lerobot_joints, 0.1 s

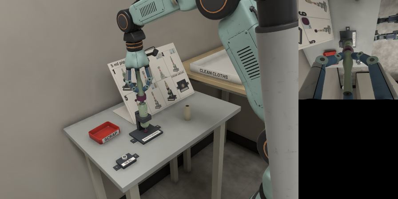R joints 4 12 84 1 72 -143, 492 -36 981, 0 -1 -100, -75 66 0, 19, tips 0 -18 146, 15 8 147, -14 9 146. Torso joints 132. Base. Camera -106 541 1351, 62 -64 -46, -75 -65 -10
{"j1.pos": 4.2, "j2.pos": 12.4, "j3.pos": 83.8, "j4.pos": 0.5, "j5.pos": 72.0, "j6.pos": -143.1, "grip.pos": 13, "thumb_x.pos": 0.0, "thumb_y.pos": -18.4, "thumb_z.pos": 146.4, "index_x.pos": 14.8, "index_y.pos": 8.2, "index_z.pos": 146.5, "middle_x.pos": -14.4, "middle_y.pos": 8.7, "middle_z.pos": 146.4, "t1.pos": 131.7, "forward.pos": 0.0, "left.pos": 0.0, "turn_left.pos": 0.0}

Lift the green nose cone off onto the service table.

{"j1.pos": 4.5, "j2.pos": 11.6, "j3.pos": 79.9, "j4.pos": 0.6, "j5.pos": 76.7, "j6.pos": -143.4, "grip.pos": 3, "thumb_x.pos": 0.0, "thumb_y.pos": -10.4, "thumb_z.pos": 143.4, "index_x.pos": 4.8, "index_y.pos": 3.2, "index_z.pos": 141.5, "middle_x.pos": -5.4, "middle_y.pos": 2.7, "middle_z.pos": 141.4, "t1.pos": 131.8, "forward.pos": -0.2, "left.pos": 0.1, "turn_left.pos": 0.0}
